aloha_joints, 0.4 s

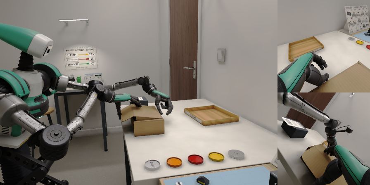R joints 68 25 -61 114 20 -67 46, 561 73 85, 37 21 -91, 79 45 42, 96, tips 17 -15 122, 21 103 125, 4 104 125, -13 105 122, -28 102 103. L joints 81 22 -50 58 68 -56 29, 748 74 64, -3 -53 -85, -100 7 -1, 18, tips 15 -31 124, 24 -65 126, 6 -65 125, -10 -40 66, -21 -39 60. Torso joints 153. Base. Camera 585 -970 407, 3 98 -21, 100 -4 -4
[1.421, 0.383, -0.880, 1.007, 1.188, -0.972, 0.505, 0.19, 0.015, -0.031, 0.124, 0.024, -0.065, 0.126, 0.006, -0.065, 0.125, -0.010, -0.040, 0.066, -0.021, -0.039, 0.060, 1.194, 0.436, -1.073, 1.988, 0.347, -1.163, 0.808, 1.00, 0.017, -0.015, 0.122, 0.021, 0.103, 0.125, 0.004, 0.104, 0.125, -0.013, 0.105, 0.122, -0.028, 0.102, 0.103, 0.153, 0.000, 0.000, 0.000]

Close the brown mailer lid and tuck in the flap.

[1.419, 0.382, -0.881, 1.007, 1.189, -0.972, 0.504, 0.23, 0.015, -0.028, 0.125, 0.024, -0.065, 0.126, 0.006, -0.065, 0.125, -0.010, -0.040, 0.066, -0.021, -0.039, 0.060, 1.183, 0.451, -1.049, 1.991, 0.280, -1.083, 0.821, 0.91, 0.015, -0.010, 0.124, 0.021, 0.099, 0.125, 0.004, 0.101, 0.125, -0.013, 0.100, 0.122, -0.028, 0.098, 0.105, 0.153, 0.000, 0.000, 0.000]
